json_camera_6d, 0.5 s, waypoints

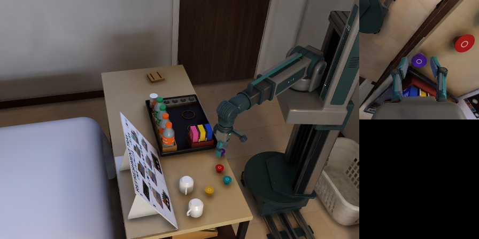R 191 137 1667, -4 76 65, -52 55 -66, 54. Base. Camera 1225, 4 -75 -66
{"arm": {"position": [0.191, 0.137, 1.667], "rotation": [0.854, 0.363, -0.372, -0.519, 0.546, -0.658], "gripper": 0.054}, "base": [0.000, 0.000, 0.000]}

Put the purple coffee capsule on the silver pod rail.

{"arm": {"position": [0.191, 0.139, 1.668], "rotation": [0.859, 0.362, -0.363, -0.511, 0.554, -0.657], "gripper": 0.033}, "base": [0.000, 0.000, 0.000]}
